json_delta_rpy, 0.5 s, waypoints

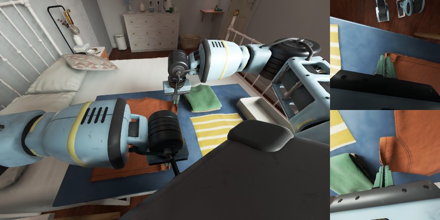R 517 -294 848, 12 -12 -99, 43 90 -6, 3. L 298 -112 822, -3 -6 -100, 41 91 -6, 4. Base. Head -31 49. Camera 204 -41 1233, 56 -34 -75, -52 -85 0

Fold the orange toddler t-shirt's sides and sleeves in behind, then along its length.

{"right": {"position": {"x": 17.7, "y": 40.1, "z": 44.1}, "rotation": {"roll": -4.6, "pitch": 2.2, "yaw": 0.0}, "grip": 0.02}, "left": {"position": {"x": 6.2, "y": 15.0, "z": 15.2}, "rotation": {"roll": -5.3, "pitch": 2.5, "yaw": -0.1}, "grip": 0.00}, "base": {"forward": 0.1, "left": 0.4, "turn_left": 0.0}, "head": {"pan": 0.1, "tilt": 0.0}}
